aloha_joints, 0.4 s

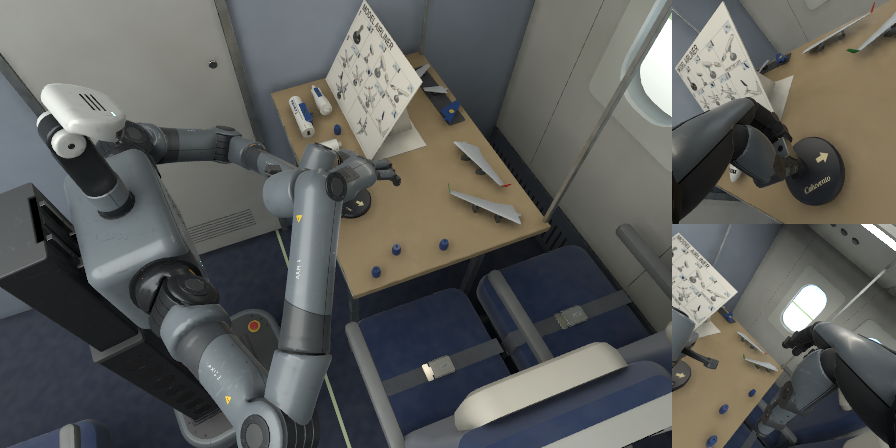R joints 48 95 -10 127 -97 71 -136, 476 -171 1216, 30 7 -95, 94 17 30, 96, tips 17 -13 122, 29 106 123, 6 107 125, -18 107 121. L joints 45 25 -52 108 13 -111 88, 564 50 950, 1 3 -100, -88 -48 -2, 23, tips 16 -28 123, 25 -67 125, 6 -67 125, -13 -42 57. Torso joints 652. Base. Camera 210 -648 1939, 21 51 -84, 88 -47 -6
[0.780, 0.441, -0.913, 1.883, 0.225, -1.945, 1.533, 0.24, 0.016, -0.028, 0.123, 0.025, -0.067, 0.125, 0.006, -0.067, 0.125, -0.013, -0.042, 0.057, 0.833, 1.656, -0.170, 2.214, -1.685, 1.233, -2.376, 1.00, 0.017, -0.013, 0.122, 0.029, 0.106, 0.123, 0.006, 0.107, 0.125, -0.018, 0.107, 0.121, 0.652, 0.000, 0.000, 0.000]

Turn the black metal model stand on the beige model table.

[0.778, 0.439, -0.917, 1.884, 0.221, -1.947, 1.533, 0.23, 0.016, -0.027, 0.123, 0.025, -0.068, 0.125, 0.006, -0.069, 0.125, -0.013, -0.042, 0.057, 0.826, 1.662, -0.162, 2.217, -1.681, 1.230, -2.376, 1.00, 0.017, -0.013, 0.122, 0.029, 0.106, 0.124, 0.006, 0.107, 0.125, -0.018, 0.107, 0.121, 0.652, 0.000, 0.000, 0.000]
